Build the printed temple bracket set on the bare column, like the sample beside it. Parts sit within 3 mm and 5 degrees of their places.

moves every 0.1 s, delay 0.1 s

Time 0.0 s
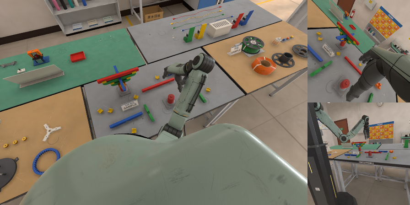C561 R527658370500600500436500577115t519487648i527625649m505626650r484626645e517649287 E461560

hold
B496500500
B487500500
B474500500
B463500500
B454500500
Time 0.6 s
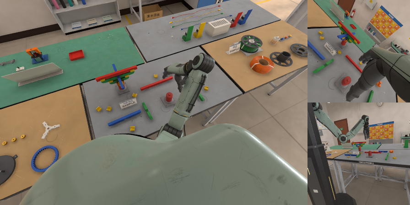C561 R528658369501600500436501577115t519487648i527625649m505626650r484626645e519649286 E461560

B449500500
B447500500
B449500500
B453500499
B462500499
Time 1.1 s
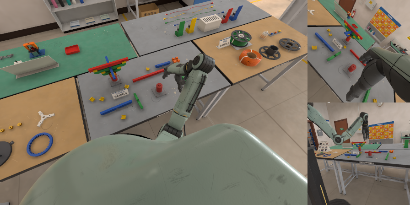C560 R527658370500600500436500577115t519487648i527625649m505626650r484626645e517649287 E461560

B472500500
B485500500
B495500499
B500500493
B501500485
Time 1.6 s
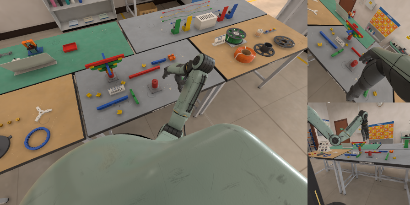C560 R527658370500600500436500577115t519487648i527625649m505626650r484626645e517649287 E461560

B501500476
R503499498 B500500468
B499500461
B500500455
B500500450
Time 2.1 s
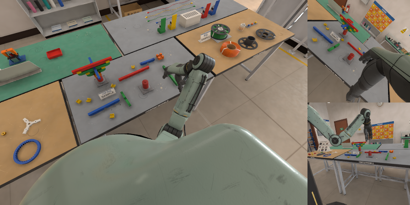C560 R527658370500600500436500577115t519487648i527625649m505626650r484626645e516649287 E461560

R500500500 B500500445
B500500440
B500500437
B500500436
R500500500 B500500436
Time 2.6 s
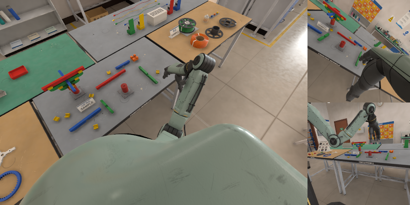C561 R528658370500600500436500577115t519487648i527625649m505626650r484626645e517649287 E461560

B500500435
B500500437
B500500440
B500500443
B500500447
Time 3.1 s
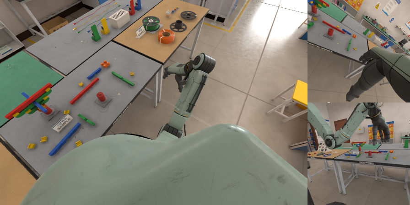C561 R528658370500600500436500577115t519487648i527625649m505626650r484626645e516649287 E461560

B500500453
B500500459
R499500500 B500500466
B500500473
B500500481
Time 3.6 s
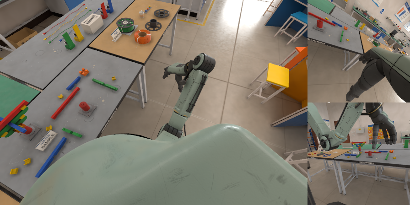C560 R527658370500600500436500577115t519487648i527625649m505626650r484626645e517649287 E461560

R499500500 B500500489
R498500500 B502500497
B508500500
B518500501
B528500501
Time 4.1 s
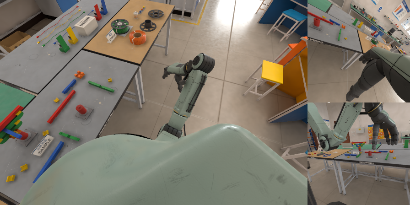C560 R527658370500600500436500577115t519487648i527625649m505626650r484626645e517649287 E461560

B537500501
B545500500
B551500500
B555500500
B557500500
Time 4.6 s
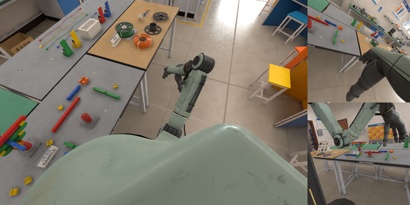C560 R527658370500600500436500577115t519487648i527625649m505626650r484626645e519649285 E461560

B557500500
B555500500
B551500500
B545500500
B537500500
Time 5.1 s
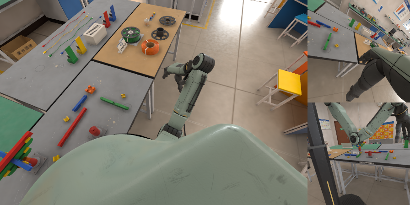C561 R527658370500600500436500577115t519487648i527625649m505626650r484626645e519649285 E461560

B528500500
B519500500
B509500500
hold
hold
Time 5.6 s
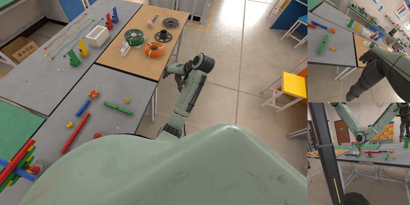C561 R527658370500600500436500577115t519487648i527625649m505626650r484626645e518649286 E461560

E505500
E525500
E557500
E590500
E616500
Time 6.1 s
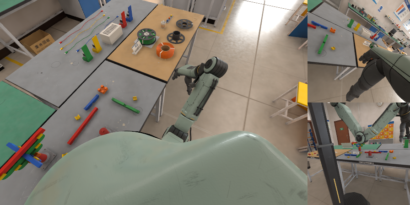C561 R547658364500600500448500586115t519487648i527625649m505626650r484626645e526649283 E469560

E627500
E622500
E602500
E569500
hold
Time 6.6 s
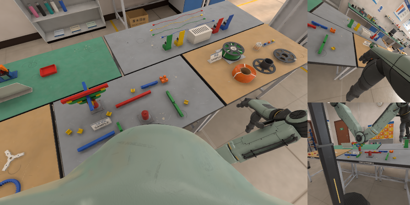C561 R618658310500600500509500600115t519487648i527625649m505626650r484626645e553649258 E505560

hold
hold
hold
hold
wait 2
R500503500
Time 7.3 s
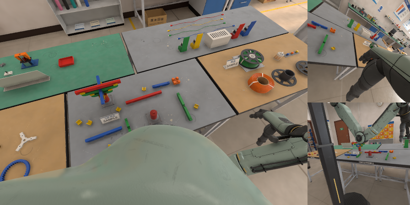C560 R625658300500600500517500599115t519487648i527625649m505626650r484626645e555649253 E510560

R500510500e500509500
R500518500e500518500
R500522500e499522500
R500522500e499521500
R499520500e500520500
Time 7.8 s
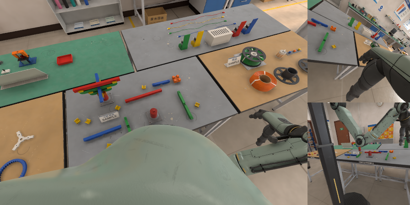C560 R625659300500600500517500599115t519487648i527625649m505626650r484626645e555648253 E510560

R499512500e503516501
hold
hold
R500500500
hold
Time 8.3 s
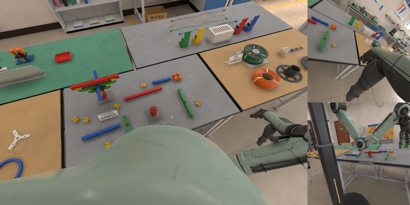C561 R625658300500600500517500599115t519487648i527625649m505626650r484626645e555649253 E510560

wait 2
Ri501500500r500494501
Ri502500500m501500500r500468498
Ri503500500m502500500r501430472
Rm503500500r503432442
Rr506462442
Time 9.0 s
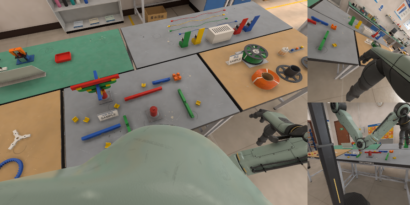C560 R625658300500600500517500599115t519487648i529625649m506626650r480588641e555649253 E510560

Rr503490466
hold
Rr500499494
R498499503500501501500t500503501i500495501m500497500
R494497510501503502500t500506501i500491501m500494500
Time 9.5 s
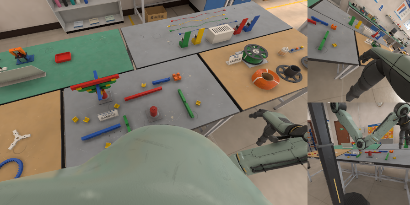C560 R625658300500600500517500599115t519487647i530625649m508626650r487548583e555649253 E510560

R488495520503505503500t500509501i500489500m500491500
R480495531505507505500t500510500i500490500m500490500
R475497539506510506500t500510500i500490500m500489500
R473501543506511506500t500510500i500490500m500489500
R472507543506511507500t500511500i500489500m500489500
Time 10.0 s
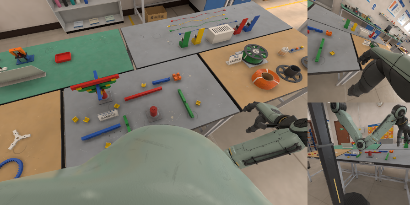C560 R616656314493600507529495596093t520500649i530610650m508613650r487548580e550651257 E510560

R473513542507511507500t500511500i500496500m500489500
R474518542507511507500t500504500i501496500m500495500
R474521541507511507500t500504500i501497500m500495500
R473522541507510507500t500503500
R473522541506510506500t500504500i500498500
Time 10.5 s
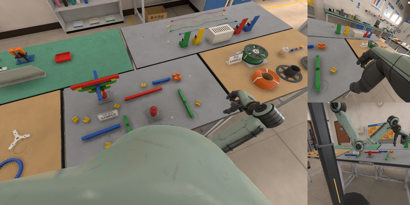C560 R601664338482596521549490586069t520511649i531599650m508600650r487548580e536657261 E510560

R474522541506511506500t500504500i499497500m500498500r500500499
R474523540507511506500t500499500i500499500m500499500r500501500
R474523540507511506500t499500500
R474523540507511507500t499500500i500501500
R473523541507511507500t500501500
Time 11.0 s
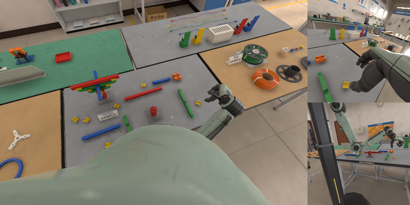C560 R586676362476590536567489573063t520514649i531596650m508597650r487549580e524661262 E510560

R474522541506511506500
R473521541506511506500
R473520541507511506500
R473520542507511506500
R472519543507511507500
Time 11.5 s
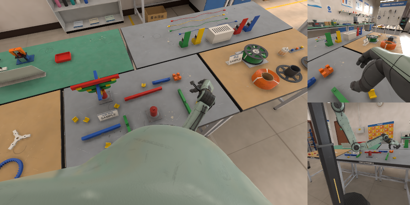C560 R570687385474582551582491557063t519515649i531597650m508597650r487549580e517661265 E510560

R472517543507511507500
R473516542506511506500
R475515538506510506500
R478513533505509505500
R483510526504507504500
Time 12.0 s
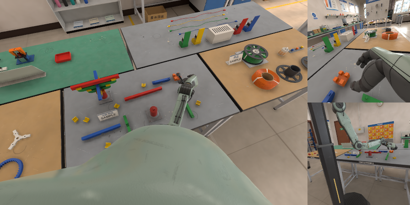C561 R556695407475572564592496540063t519515649i531597650m508597650r487549580e514658276 E510560

R489506517503505503500
R494504510
R497502505
R500500502500501500500
hold
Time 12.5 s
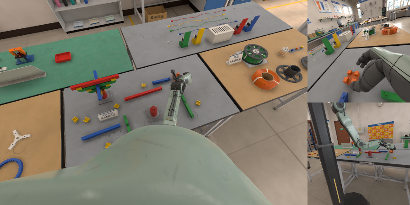C560 R549699418477567570595500531063t519515649i531597650m508597650r487549580e513656283 E510560

R500500500
hold
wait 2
R499506506
R497513513
R496515517
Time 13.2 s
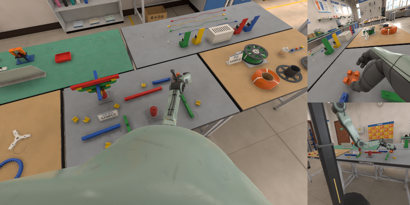C560 R549700419478567571595500530063t519515649i531597650m508597650r487549580e513655284 E510560

R496515517
R495514516
R495513515t500502500i500498500m500498500
R496511513t500505500i500495500m500495500
R496509510m500495500
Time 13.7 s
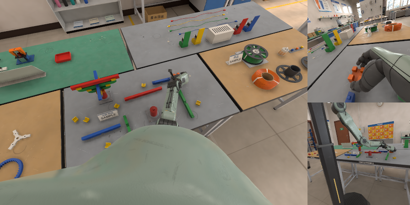C560 R547709429478567571595500530062t519515649i531597650m508597650r487549580e514648296 E510560

R498505505t500504500i500495500m500495500
R499501501t500504500i500495500m500495500
Rt500499500i500495500m500500499
Rt500508499i500497499m500497499r500500499
Rt501517497i499494499m500493498r500500496
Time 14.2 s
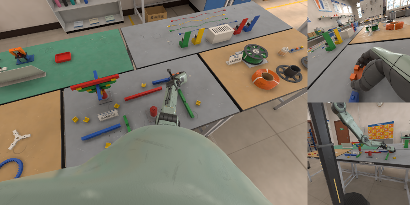C560 R546711431478567571595500530053t519518649i531590650m508591650r487549580e514645300 E510560

Rt502525495i499491498m500489497
Rt502523496r500500496
Rt501523496i499488498m500488497r500500497
Rr500500497
Rr500500497
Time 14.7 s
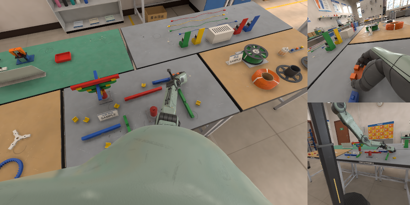C560 R546711431478567571595500530051t520521648i531591650m508591649r487549575e514645300 E510560

Rr500501497
hold
Rr500501497
hold
R501500501r500501497
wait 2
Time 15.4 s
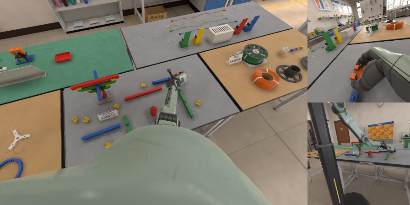C560 R546711431478567571595500530051t519521648i531590650m509591649r487551568e514645301 E510560

hold
R502494495
R504488488
R505482482
R506479479
R504480477501497500500
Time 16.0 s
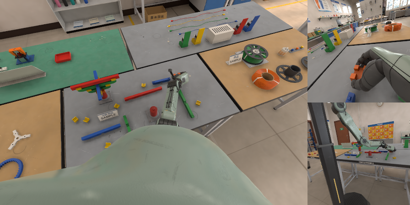C561 R547707427478567571595500530050t519521648i531590650m509591649r487551568e513650293 E510560

R500482477500493500500
R495486477500488500500
R492488478500485500500t503523495m499488497r499501500
R490489477500484501500
R489489476501483501500
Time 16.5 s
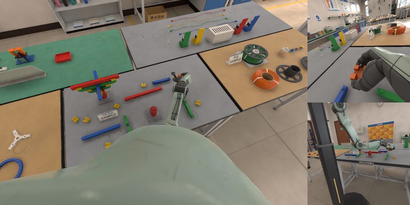C561 R546698415469568567591500542050t519521648i531590650m509591649r487551568e513658277 E510560

R489490475501482500500
R489490476500482500500
R488490476500482500500
R488490475500481500500
R488490476500481501500
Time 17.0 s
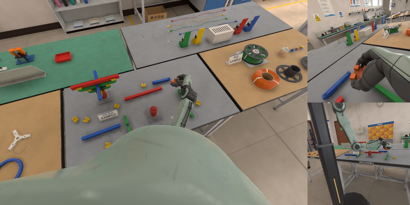C560 R538691399448567552570499571050t520521648i531590650m508590649r486552568e514661267 E510560

R488491476500482501500
R489491476500482500500
R489491476499482500500
R488490476499482501500t501523496
R488490476499481501500
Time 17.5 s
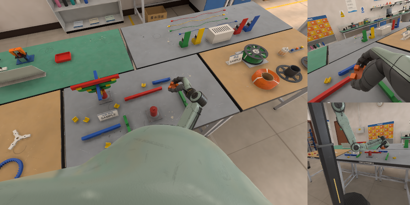C560 R531686384434568531542499591050t520521648i531590650m508590649r486552568e516662264 E510560

R488491476499481500500
R488492477499482500500
R488494477499482501500
R488496476499482501500
R488498476499482500500
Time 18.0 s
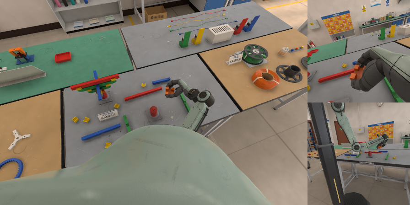C560 R524681371427568509512499599050t520521648i531590650m508590649r486552568e518661265 E510560

R487500477499482500500
R487502478499482501500
R488504480499484501500
R491505484499488500500
R494505489499491500500
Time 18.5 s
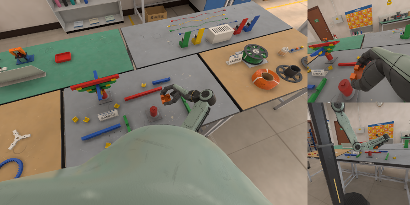C560 R516681356429568483476499597050t520521648i531590650m508590649r486552568e520660267 E510560

R497504494499495500500
R499502498499498500500
R499500499
R500500500500499500500
R500500500
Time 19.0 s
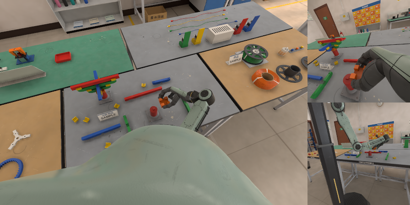C560 R514683352431568476467500594050t520521648i531590650m508590649r486552568e520660268 E510560

Rt500523495
hold
hold
R492501497
R483502494
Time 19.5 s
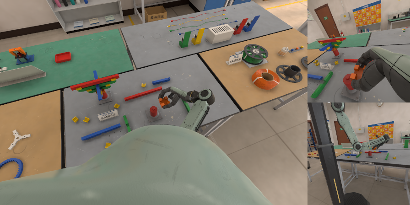C560 R514683352431568476466499594050t519521648i531590650m508590649r486552568e520660268 E510560

R477503492
R475503491501500500500
R475504491
R477504492
R484505495
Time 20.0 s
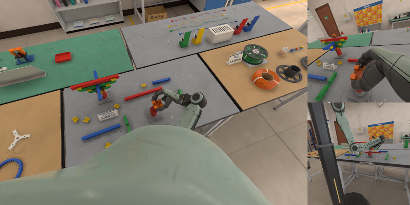C560 R502684348431568476466499594050t519521648i531590650m508590649r486552568e513663261 E510560

R490507497
R496508498
R499508499
R500507500
R500506500
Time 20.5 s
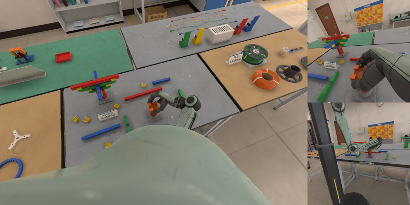C560 R497688346431568476466499594050t519521648i531590650m508590649r486552568e510664257 E510560

R500505501
R500502501
R500501501501500500500
hold
hold
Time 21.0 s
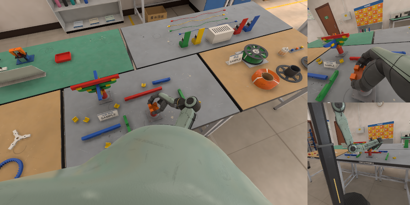C560 R497690346431568476466499594050t519520648i531590650m508590649r486552568e510664257 E510560

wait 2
Rt500512499i500495500m500495499
Rt499500500i500499500m500499500
Rt500499500i500501500m500501500
hold
Rt500500499i500501500m500501500
Ri500502500m500502500
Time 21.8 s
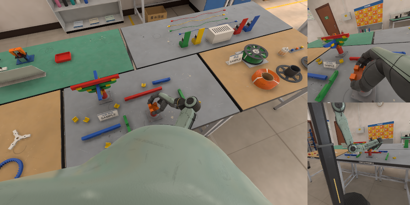C560 R497690346431568477466498594054t520518649i531591650m508591649r486552568e510664257 E510560

Rt500496500i500505500m500505500r500500501
Rt500493501i500508500m500508500r500498505
Rr500499506
Rt500498500r500499506
Rr501499506
Rr501498505
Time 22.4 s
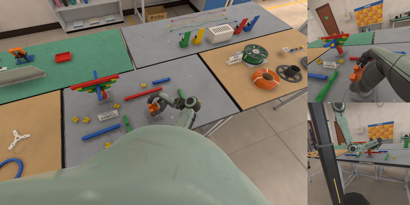C560 R497690346431568477466498594069t520511649i531599650m508599649r486551573e510664257 E510560

Rr500498504
hold
hold
R504492501r500500501
R508483502t500502500i500498500m500499500
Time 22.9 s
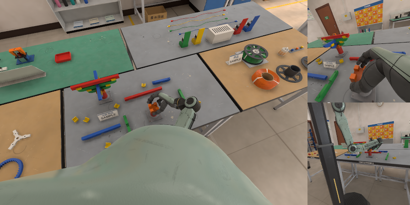C560 R497690346431568477466498594068t520512648i531599650m508599649r486548579e510664257 E510560

R505476501499503499500t500506500i500495500m500495500
R500472499498507497500t500509500i500491500m500492500
R491470496498512496500t499511500i500490500m500490500
R483471494497515495500t499511500i500489500m500489500
R480474493497516494500t500509500i500495500m500496500
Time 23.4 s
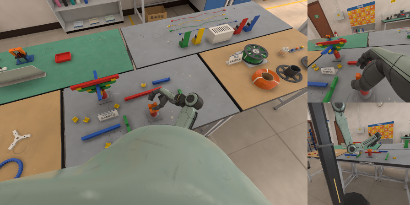C561 R497675346432571485480502598048t519522648i531589650m508590649r486548580e509664255 E510560

R480477493497516494500t500502500i500495500m500496500
R480481494497516494500t500502500m500497500
R480485494497516494500t501500500i500498500m500499500
R480490493497516495500t501508499i499496499m500496499r500500498
R480494493497516495500t500501500i500499500m500499500r501500500
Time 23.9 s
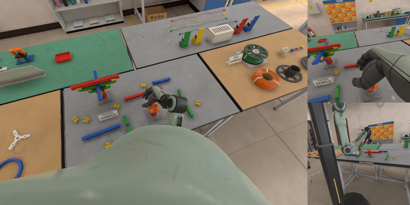C561 R487665343438579499509508599037t519528648i531583650m508584649r486548580e502665243 E510560

R481498494497516494500t500503500i500498500m500498500
R482502495498515494500t499498501i501502501m500500501r500500501
R483505495498514495500i500501500
R483508495497514495500
R483510495497514495500
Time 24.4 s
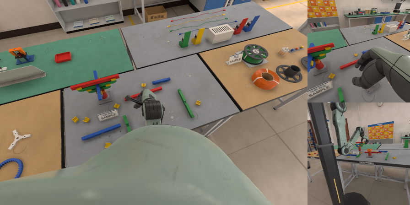C560 R476666340450586513542511590033t519530649i531582650m508582650r487548580e502665234 E510560

R483512495498514495500
R483515495498514494500
R482518495497515494500
R481522495497515495500
R480527495497515494500
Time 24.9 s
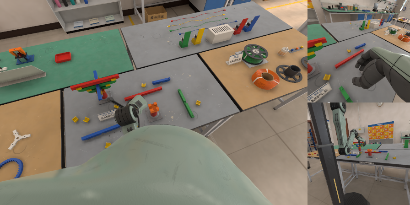C560 R467674338465591522567509574034t519530649i531582650m508582650r486548580e505665234 E510560

R480531495496516494500
R480534495496516494500
R481537495497515494500
R482534496497514495500
R485529497497512496500
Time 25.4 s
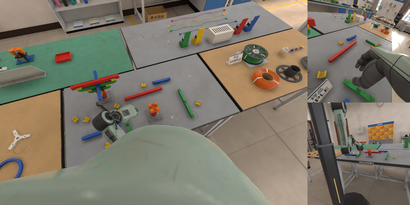C560 R457693335483595525587503550034t519530649i531582650m508582650r486548580e500665242 E510560

R490520498498508497500
R494512498499505498500
R497506499
R499503499499501500500
R500501500
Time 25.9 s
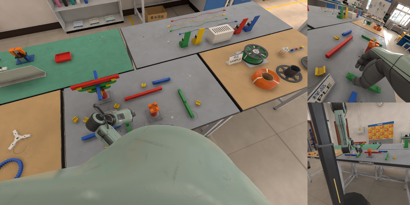C560 R453701334490596524592500539034t519530649i531582650m508582650r486548580e494665248 E510560

hold
hold
hold
hold
R500507500
R499515501
